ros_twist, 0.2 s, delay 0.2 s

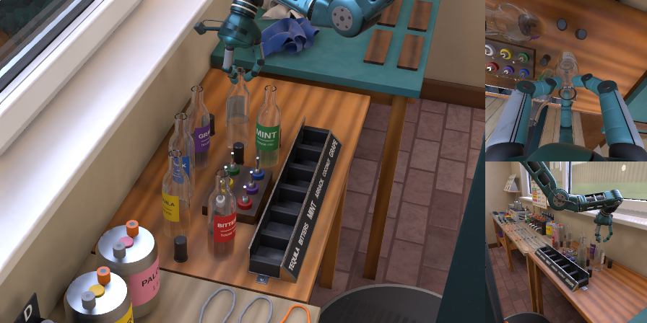R 528 -34 202, 0 0 -100, -8 -100 0, 20, tips 0 -16 152, 17 10 152, -17 10 152. Base. Camera -208 1405 1174, 36 -71 -60, -88 -46 3

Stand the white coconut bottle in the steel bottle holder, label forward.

twist: {linear: {x: -0.024, y: -0.016, z: 0.140}, angular: {x: 0.00, y: 0.01, z: -0.13}}
gripper: {position: 0.005}
thumb: {thumb_x: 0.000, thumb_y: 0.000, thumb_z: 0.000}
index: {index_x: 0.000, index_y: 0.000, index_z: 0.000}
middle: {middle_x: 0.000, middle_y: 0.000, middle_z: 0.000}
cmd_vel: {linear: {x: 0.000, y: 0.000}, angular: {z: 0.00}}
